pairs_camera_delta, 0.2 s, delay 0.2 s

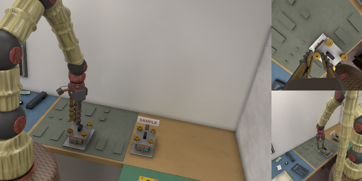R -286 136 1391, -11 88 46, 57 44 -70, 32. Base. Camera 883, 12 -88 -47

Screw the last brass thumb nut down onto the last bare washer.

position x=+1 y=+0 z=+0 rotation rx=+6.0 ry=-45.9 rz=-23.9 | base forward=+0 left=+0 turn_left=+0.0
